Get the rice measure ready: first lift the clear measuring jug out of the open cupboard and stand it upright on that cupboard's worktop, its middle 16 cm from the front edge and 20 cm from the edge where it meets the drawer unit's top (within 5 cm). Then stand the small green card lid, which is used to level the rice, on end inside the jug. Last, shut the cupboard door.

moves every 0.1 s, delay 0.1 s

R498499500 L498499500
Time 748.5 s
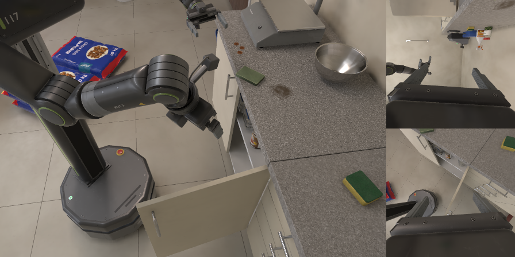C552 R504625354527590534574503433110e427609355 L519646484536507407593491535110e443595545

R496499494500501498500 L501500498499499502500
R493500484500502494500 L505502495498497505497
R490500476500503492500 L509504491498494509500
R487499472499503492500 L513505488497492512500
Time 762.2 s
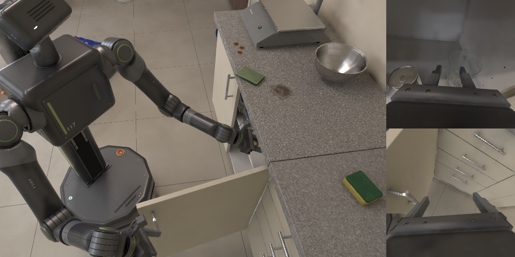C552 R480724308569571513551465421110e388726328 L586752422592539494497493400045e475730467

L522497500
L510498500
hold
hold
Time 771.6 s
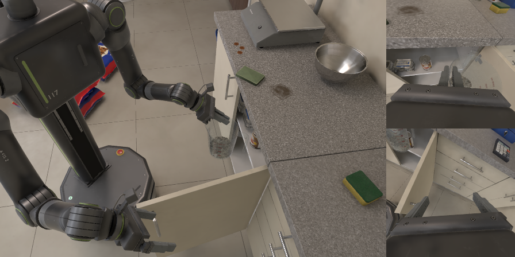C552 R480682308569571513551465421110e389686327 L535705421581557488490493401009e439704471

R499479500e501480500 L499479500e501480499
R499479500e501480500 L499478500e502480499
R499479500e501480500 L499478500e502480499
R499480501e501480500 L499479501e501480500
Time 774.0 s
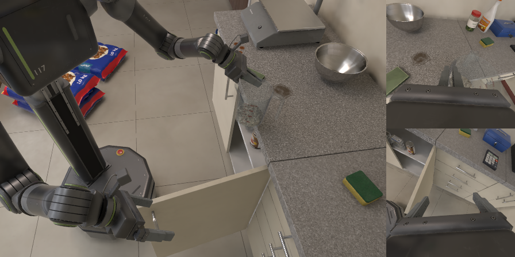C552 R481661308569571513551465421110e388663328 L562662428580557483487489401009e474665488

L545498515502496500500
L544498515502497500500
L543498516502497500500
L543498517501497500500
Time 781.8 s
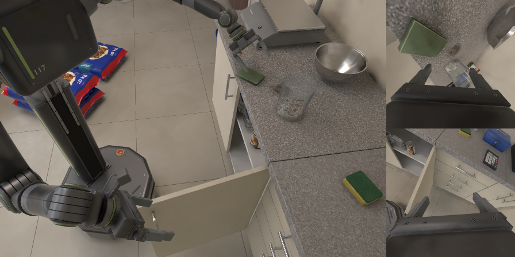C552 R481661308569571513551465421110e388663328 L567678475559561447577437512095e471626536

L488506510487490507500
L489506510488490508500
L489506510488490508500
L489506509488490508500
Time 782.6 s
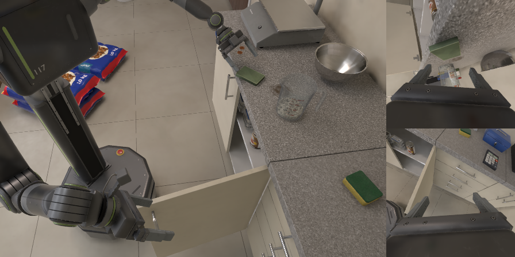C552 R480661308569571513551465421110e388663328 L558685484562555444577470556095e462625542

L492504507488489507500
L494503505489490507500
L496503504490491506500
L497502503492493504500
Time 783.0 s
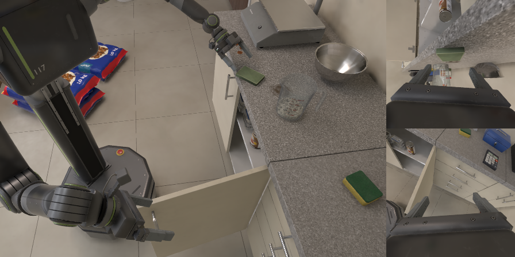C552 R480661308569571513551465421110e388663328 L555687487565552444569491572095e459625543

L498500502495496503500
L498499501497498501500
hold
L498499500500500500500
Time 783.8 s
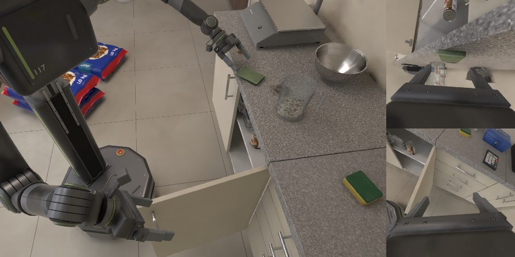C552 R481661308569571513551465421110e388663328 L555688487567550445564501577095e458627543

L504519496
L503516497501501500500
L500509499501501500497
hold
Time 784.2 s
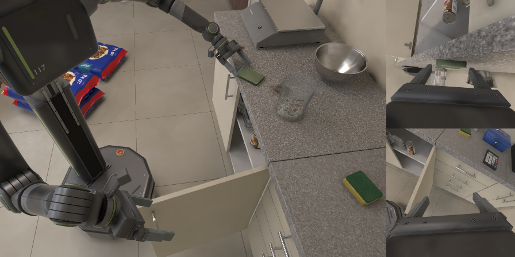C552 R481661308569571513551465421110e388663328 L557696485566550444565500576092e458637538

L498498500500500500497
hold
L499499500500500500497
hold
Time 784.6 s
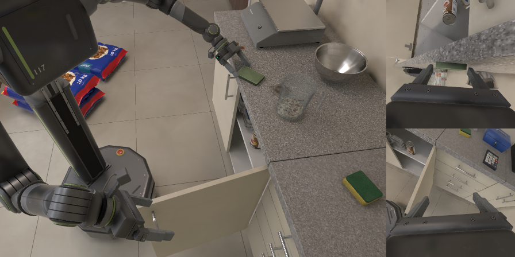C552 R480661308569571513551465421110e388663328 L557697485566550444565500576086e458637537

L499499501500500500497
hold
L498498500500500499497
hold
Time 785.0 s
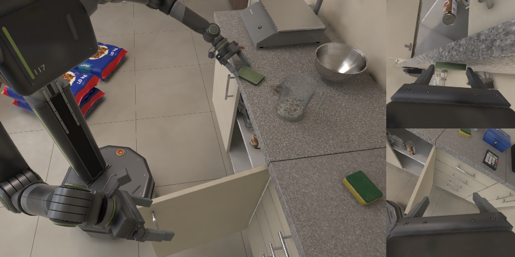C552 R480661308569571513551465421110e388663328 L557697486566550444565500576080e458637537

L498499500500500500497
hold
L499499500500500500497
hold
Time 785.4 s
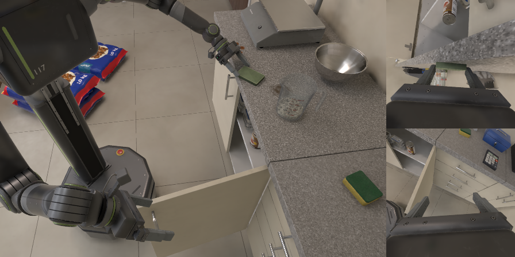C552 R480661308569571513551465421110e388663328 L557697485566550444565500576074e458637537

L499499500500500500497
hold
hold
L498497501
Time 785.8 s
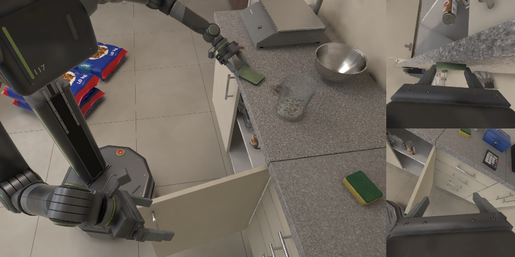C552 R480661308569571513551465421110e388663328 L557697485566550444565500576069e458637537

L498491501
L499485500
L499485500
L499487500
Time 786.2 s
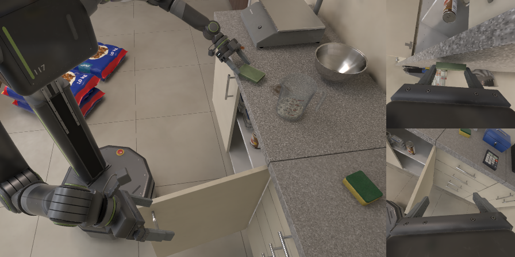C552 R481661308569571513551465421110e388663328 L557693485566550444565500576069e458634539

L498492500
hold
hold
hold
L499495499502503499500
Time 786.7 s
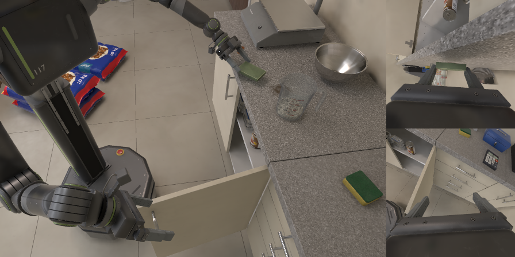C552 R480661308569571513551465421110e388663328 L557690485566550444565500576069e459631540

L499491498505507499500
L500487496507510498500
L501484493509512498500
L501482491510514498500
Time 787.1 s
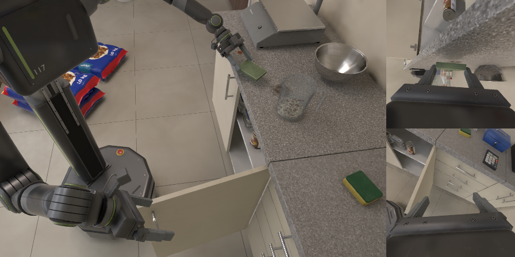C552 R480661308569571513551465421110e388663328 L557687484560554441573492568069e461628541

L502481490510514498500
L503481489510515497500
L503480487510515497500
L503480487510514497500
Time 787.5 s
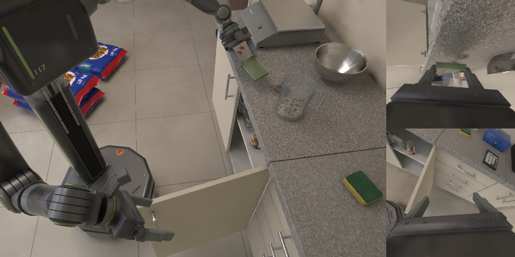C552 R481661308569571513551465421110e388663328 L559679479548561438586480547069e468620540

L503480487510514497500
L503480487511514497500
L503480487511514497500
L504480487510514497500
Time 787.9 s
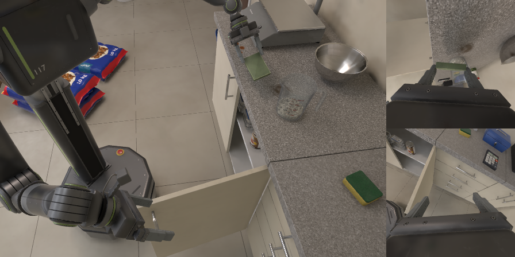C552 R481661308569571513551465421110e388663328 L561671473538570439593470523069e474616538

L504480487510514497500
L503479487511514497500
L503479487511513497500
L504479487511513496500
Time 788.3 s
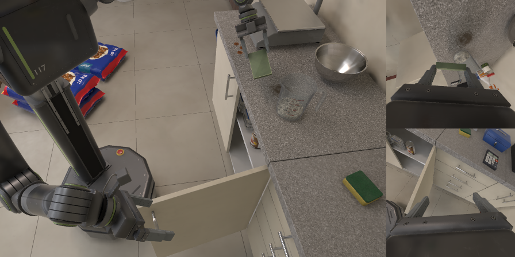C552 R481661308569571513551465421110e388663328 L564662467528578444593464498069e481615533

L504480487511513496500
L504480487512513496500
L505479486512513496500
L505479486512513495500
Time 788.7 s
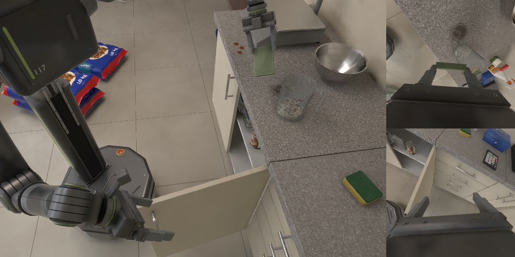C552 R480661308569571513551465421110e388663328 L566653462523586454588462472069e489618525

L506481486512512495500
L508482485513511495500
L509483485513511495500
L511485484513510495500
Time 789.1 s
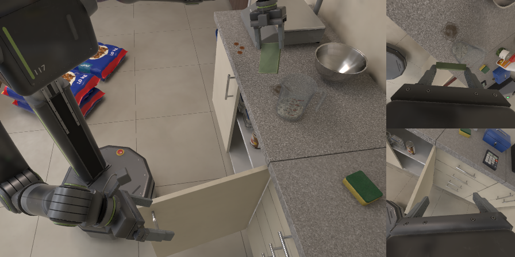C552 R480661308569571513551465421110e388663328 L570645455522592467578463449069e498621512

L512486484514509494500
L513487484514509493500
L514488483514509493500
L514489483515509494500
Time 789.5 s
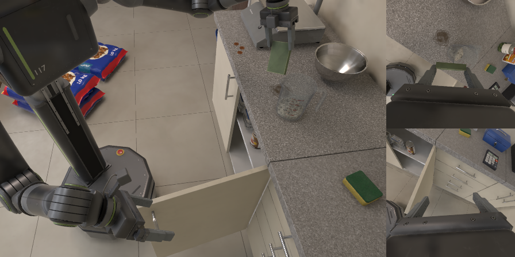C552 R481661308569571513551465421110e388663328 L577640448527595483566469431069e507623494

L514490483515508494500
L515491482514508493500
L516492482514508493500
L516494482515508493500
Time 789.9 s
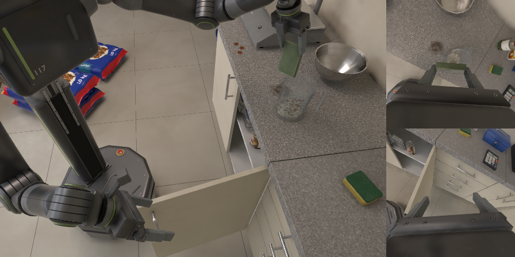C552 R481661308569571513551465421110e388663328 L584636440534594500553480418069e511623475

L516497481515508493500
L516501481514508493500
L515502483512507493500
L510502488509505495500
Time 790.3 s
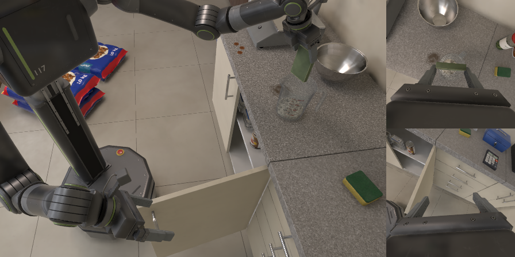C552 R480661308569571513551465421110e388663328 L592636431544588515541495409069e512622458

L506501492506504496500
hold
L499499500
hold
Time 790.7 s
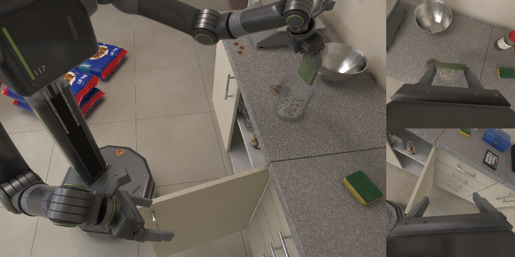C552 R480661308569571513551465421110e388663328 L595637428549585519537500407069e511622452

hold
hold
hold
L499509501500500501500
L501520501499500503500
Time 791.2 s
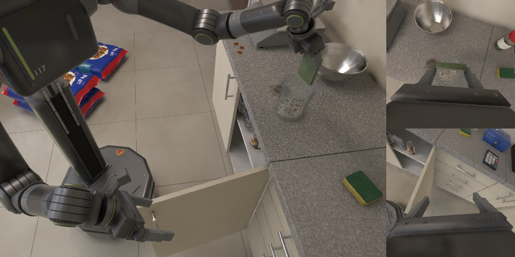C552 R480661308569571513551465421110e388663328 L595637428549585519537500407069e511622452

L502531501498500505500
L502537502497499506500
L502538502498499506500
L501533501498500505500
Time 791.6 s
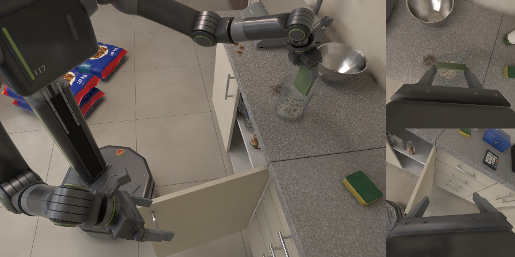C552 R480661308569571513551465421110e388663328 L596652429541589517538500407069e511624452

L500525501498500504500
L500520502499500503500
L500517501499500502500
L499517501499500502500
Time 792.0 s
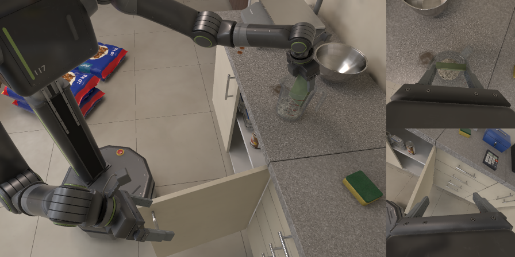C552 R480661308569571513551465421110e388663328 L598664429536592515538501407069e511623450

L499515501499500502500
L499512501499500501507
L498506500
hold
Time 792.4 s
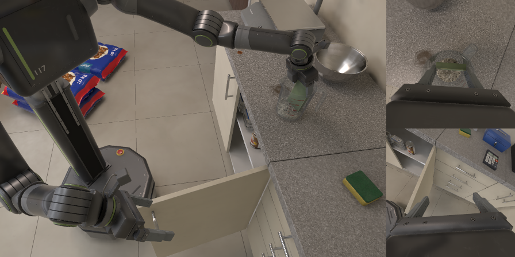C552 R481661308569571513551465421110e388663328 L599671430533593514538500407069e511621448

hold
hold
hold
hold
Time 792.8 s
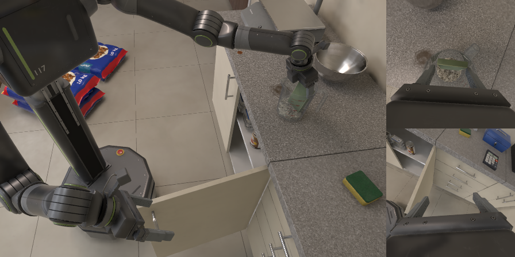C552 R480661308569571513551465421110e388663328 L599671429534593514538500407076e511621448

hold
hold
L496498501
L495498502
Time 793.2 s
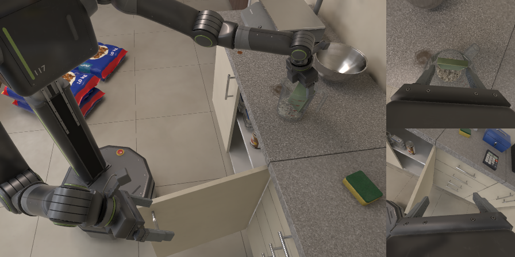C552 R480661308569571513551465421110e388663328 L599671429534593514538500407076e511621448

hold
hold
hold
hold
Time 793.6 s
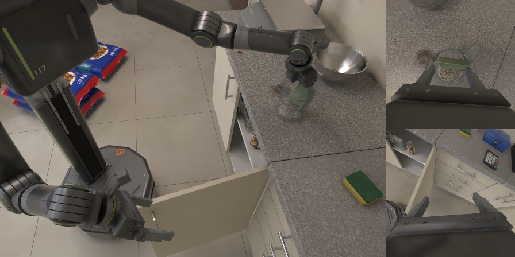C552 R480661308569571513551465421110e388663328 L598671430534593514538500407076e511622449

hold
hold
hold
hold
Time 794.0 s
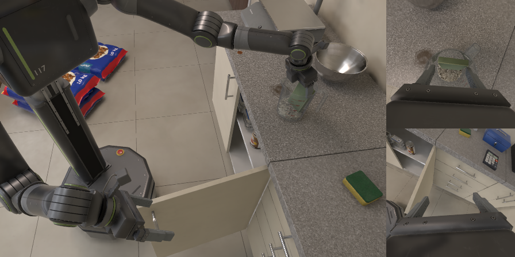C552 R480661308569571513551465421110e388663328 L598671430534593514538500407076e511622449

L497497500
L498488501
L499477501
L496469500501500497500
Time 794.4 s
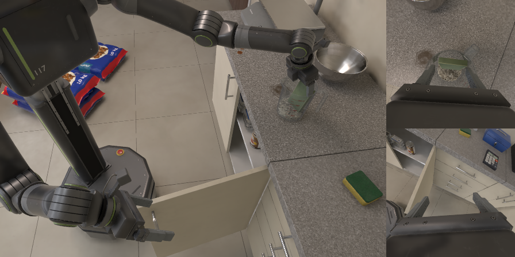C552 R481661308569571513551465421110e388663328 L599668430534593514538500407076e511622449

L490466496503501493488
L482472485504506492500
L476482471504511493460
L474494460504513495460
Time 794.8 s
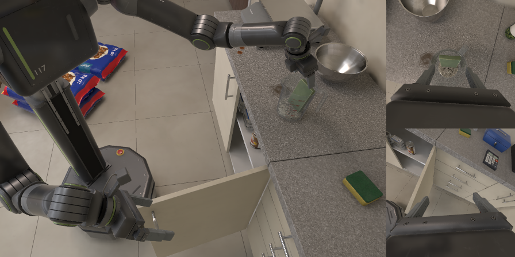C552 R480661308569571513551465421110e388663328 L594655425544589515532501405075e509627452

L474504455503513496460
L474511453501513497460
L474516455500513498461
L475519458500513497500
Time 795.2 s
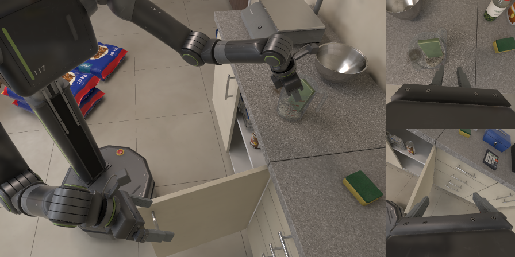C552 R480661308569571513551465421110e388663328 L583658405551586508512502401024e502637444

L475522460499513497500
L474524460499514498500
L474525461499514498500
L473526462498513497500
